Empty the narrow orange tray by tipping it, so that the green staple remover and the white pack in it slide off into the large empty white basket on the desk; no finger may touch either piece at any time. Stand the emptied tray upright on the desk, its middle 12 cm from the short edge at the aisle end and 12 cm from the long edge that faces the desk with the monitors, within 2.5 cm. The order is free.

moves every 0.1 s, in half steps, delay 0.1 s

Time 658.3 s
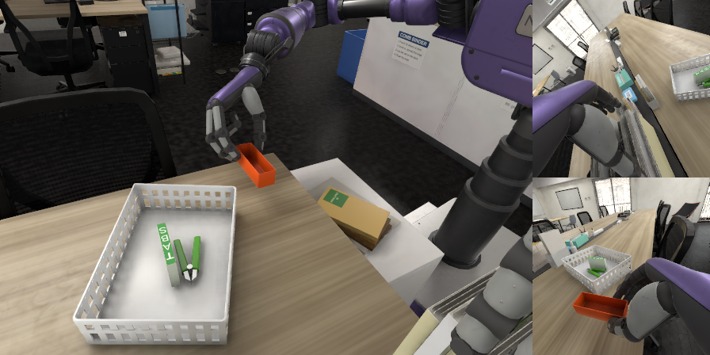C539 R493628432529575441411499455044t526544718i542614719m511614719r482575598l461573589e557567602 L563554286500600500583500556168t526519716i537318718m507317719r478316713l451319680e693538270

R512548510
R504528504
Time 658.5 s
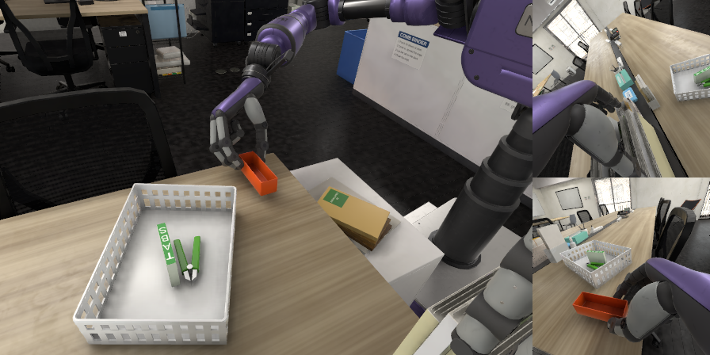C539 R494636434530574440411499455044t527544718i542614719m511614719r482575598l461573589e559569604 L563554286500600500583500556168t526519716i537318718m507317719r478316713l451319680e693538270

R502514500
R502506500
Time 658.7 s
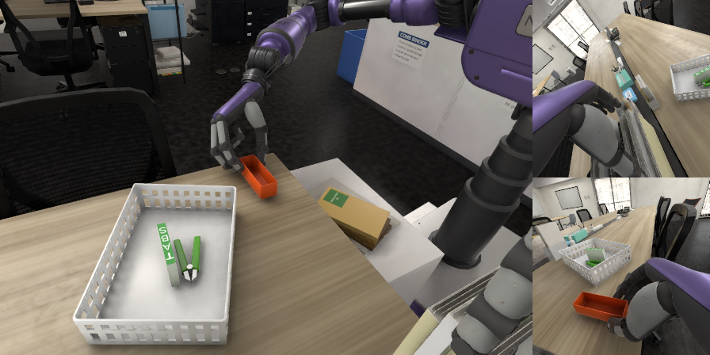C539 R495638434530574440411500455044t527544718i542614719m511614719r482575598l461573589e559570604 L563554286500600500583500556168t526519716i537318718m507317719r478316713l451319680e693538270

hold
R504500502502500500500
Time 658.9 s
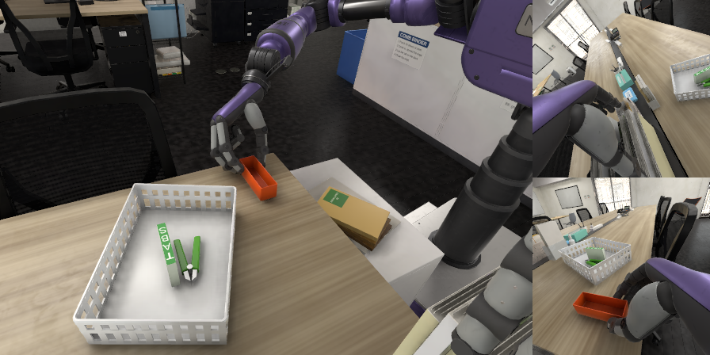C539 R495639434530575441411500455044t527544718i542614719m511614719r482575598l461573589e559570603 L563554286500600500583500556168t526519716i537318718m507317719r478316713l451319680e693538270

hold
hold
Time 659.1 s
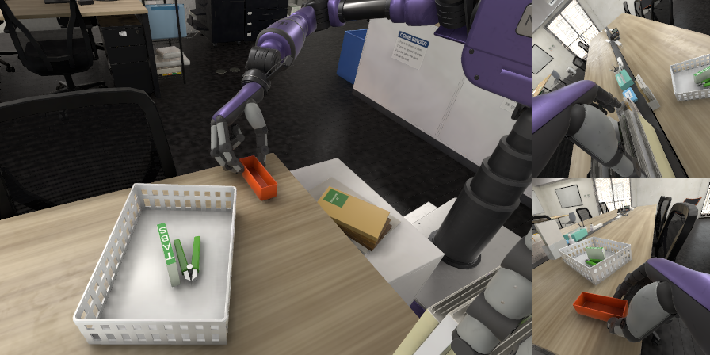C539 R495639434530575441411500454044t527544718i542614719m511614719r482575598l461573589e559570603 L563554286500600500583500556168t526519716i537318718m507317719r478316713l451319680e693538270

R502500502t501509498i499495499m500496499
Rt500499500i499500500m500499500l500500501
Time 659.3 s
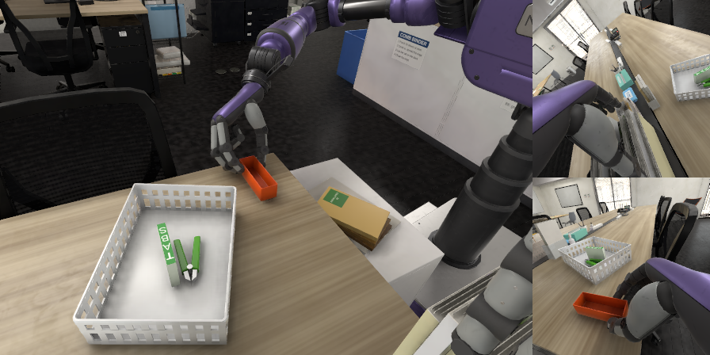C539 R495639434530575441411500454044t527544718i542614719m511614719r482575598l461573589e559570603 L563554286500600500583500556168t526519716i537318718m507317719r478316713l451319680e693538270

R502498502t500499500i500502500m500502500l500500501
R502496504t500498500i500503500m500503500l501500500
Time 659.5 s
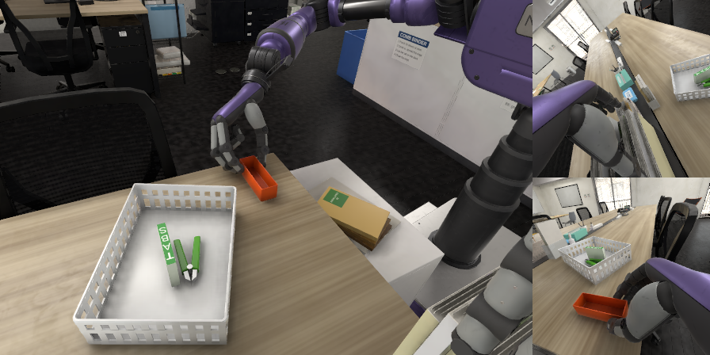C539 R495639434530575441411500454047t527542718i541615719m511614719r482575598l461573589e559570603 L563554286500600500583500556168t526519716i537318718m507317719r478316713l451319680e693538270

R500490506t500497500i501504500m500504500l501500500e489504484
R498480508t500493500i500509500m500510500r500499503l501499503
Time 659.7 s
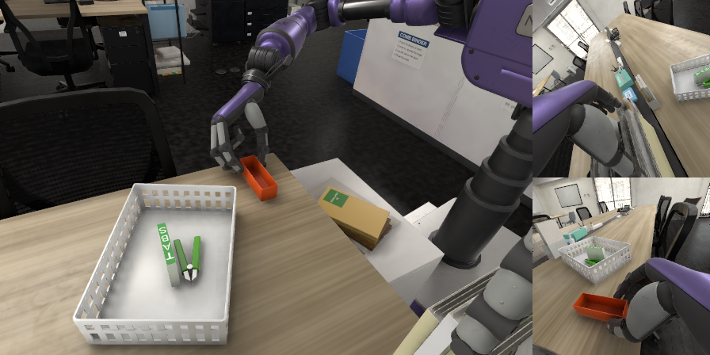C539 R495639434530575441411500455050t527541718i542617719m511617719r482576598l461573589e559570603 L563554286500600500583500556168t526519716i537318718m507317719r478316713l451319680e693538270

R493464516t500486500i500517500m500517500r500500506l502495505
R491448524t499481500i500522500m500522500r500498507l501498505
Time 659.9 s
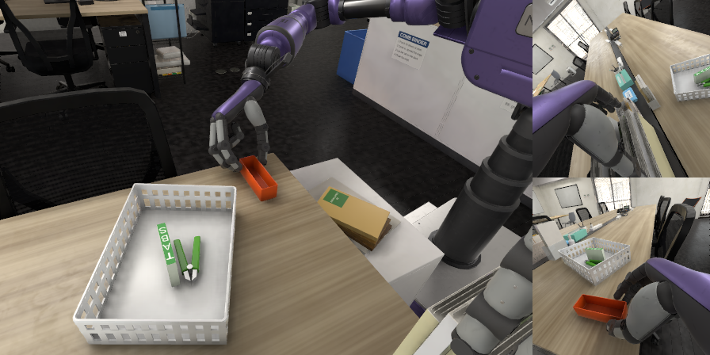C539 R494636435530575441411500455060t527537718i542622719m511623719r482575600l461572591e559568604 L563554286500600500583500556168t526519716i537318718m507317719r478316713l451319680e693538270

R487432528t499487500r500496511l502498509
R489424526r500497509l501499507
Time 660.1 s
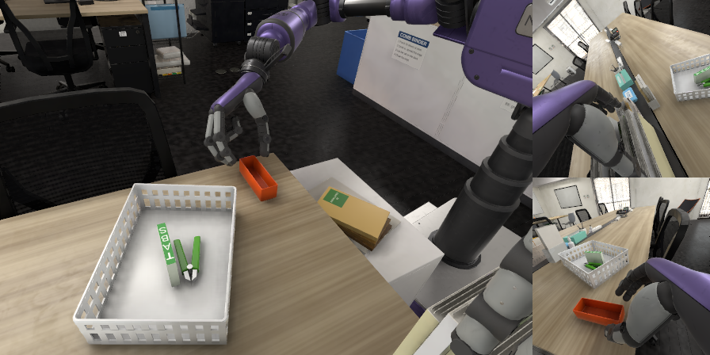C539 R493631438530575441411500455087t526524718i542637720m511638719r482574605l462570595e560566606 L563554286500600500583500556168t526519716i537318718m507317719r478316713l451319680e693538270

R489422522r500501505l501499507
R491424516r500500504
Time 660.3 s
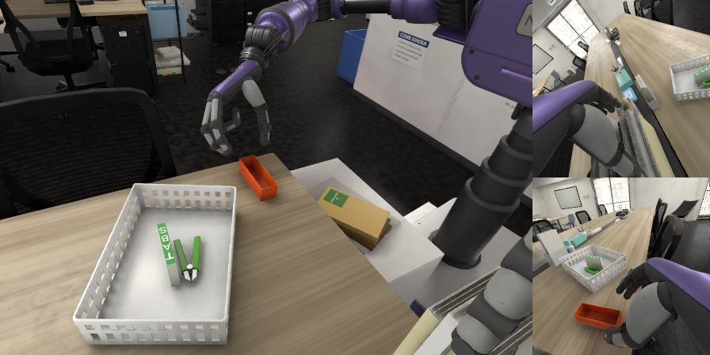C539 R491622441530575441411500455094t526521718i542641719m511642719r482571612l462569601e561562608 L563554286500600500583500556168t526519716i537318718m507317719r478316713l451319680e693538270

R496438512l501500503
R498454508
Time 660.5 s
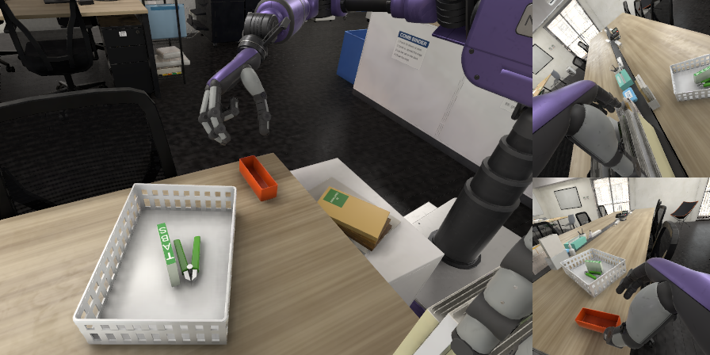C539 R491615442530575441411500455095t526521718i542642719m511642719r483572613l462569603e561560609 L563554286500600500583500556168t526519716i537318718m507317719r478316713l451319680e693538270

R500478504r500499502
Rt500501500r500499501
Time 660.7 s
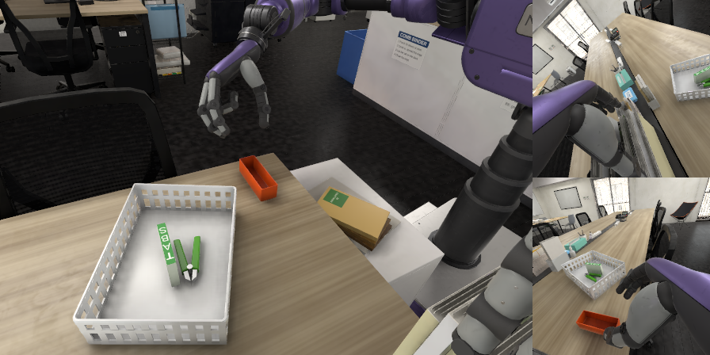C539 R490611443530575441411500455095t526521718i542642719m511642719r483571615l463568604e561558609 L563554286500600500583500556168t526519716i537318718m507317719r478316713l451319680e693538270

R502498500
hold
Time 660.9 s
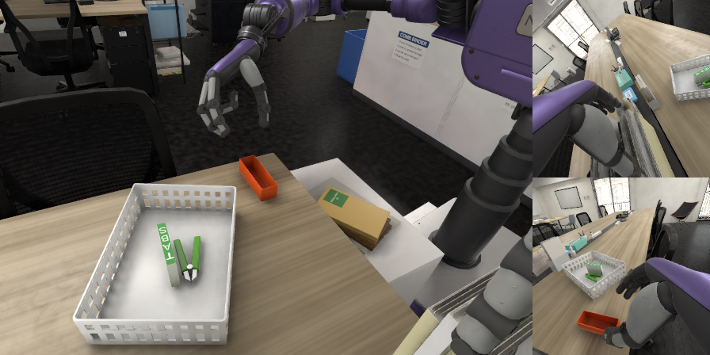C539 R490611443530575442411501455094t526521718i542642719m511642719r483571616l463568604e561558609 L563554286500600500583500556168t526519716i537318718m507317719r478316713l451319680e693538270

hold
hold
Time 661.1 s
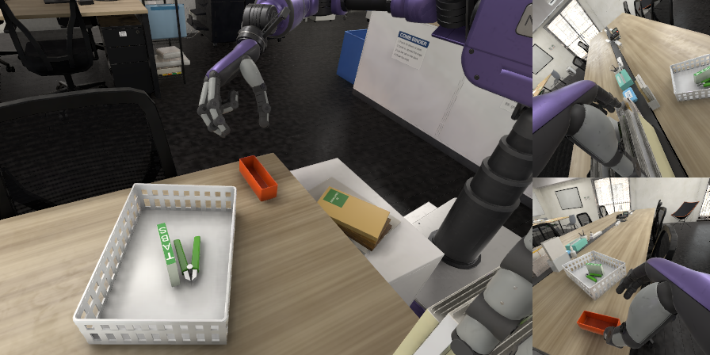C539 R490611443530575441411500454094t526522718i542642719m511642719r483570616l463568604e561558609 L563554286500600500583500556168t526519716i537318718m507317719r478316713l451319680e693538270

hold
hold
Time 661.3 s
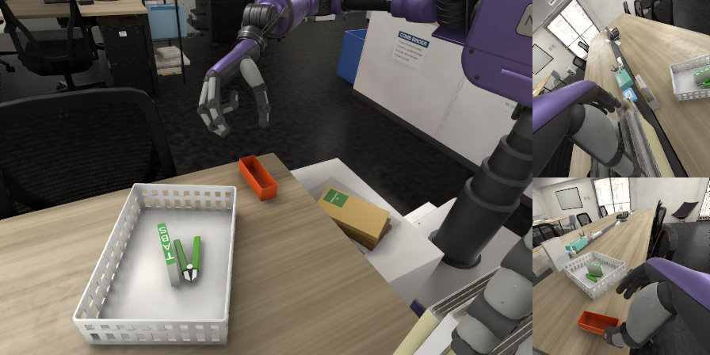C539 R490611443530575441411500454094t526522718i542642719m511642719r483570616l463568604e561558609 L563554286500600500583500556168t526519716i537318718m507317719r478316713l451319680e693538270

hold
hold
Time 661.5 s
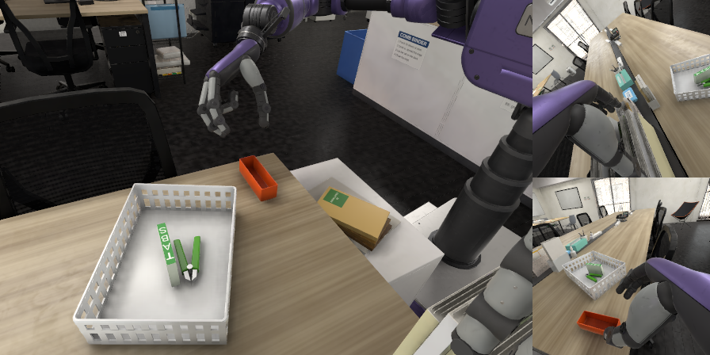C539 R490611443530575441411500454094t526522718i542642719m511642719r483570616l463568604e561558609 L563554286500600500583500556168t526519716i537318718m507317719r478316713l451319680e693538270

hold
hold
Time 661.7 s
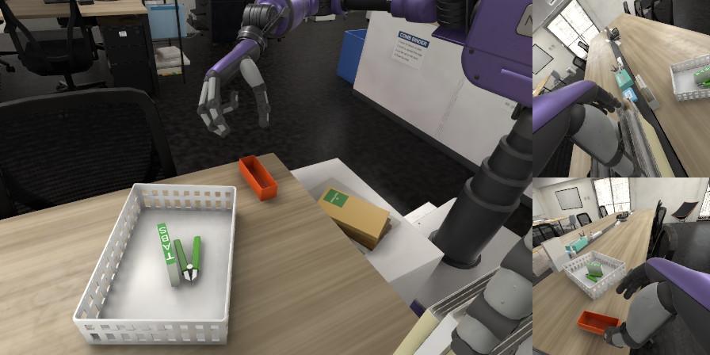C539 R490611443530575441411500454094t526522718i542642719m511642719r483570616l463568604e561558609 L563554286500600500583500556168t526519716i537318718m507317719r478316713l451319680e693538270

hold
hold
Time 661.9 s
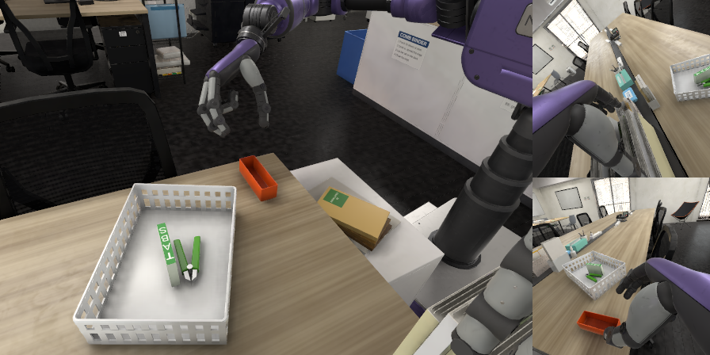C539 R490611443530575441411500454094t526522718i542642719m511642719r483570616l463568604e561558609 L563554286500600500583500556168t526519716i537318718m507317719r478316713l451319680e693538270

hold
hold
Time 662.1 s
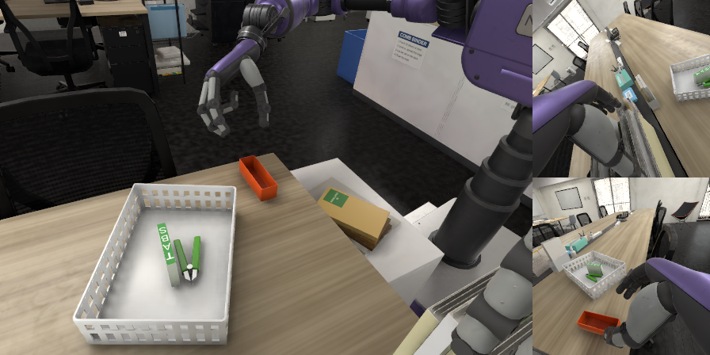C539 R490611443530575441411500454094t526522718i542642719m511642719r483570616l463568604e561558609 L563554286500600500583500556168t526519716i537318718m507317719r478316713l451319680e693538270

done
